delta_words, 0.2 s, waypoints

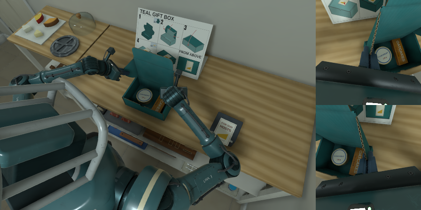R 16 756 505, 4 76 65, 100 0 -5, 2. L -219 756 625, 52 75 41, 61 0 -79, 2. Base. Camera 1778, -7 87 49, 100 8 0

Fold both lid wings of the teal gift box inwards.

R left 12 down 1 tipaway 1 cw 9 close 2 L right 7 down 2 near 9 ccw 9 tipright 1 close 2 B500500500
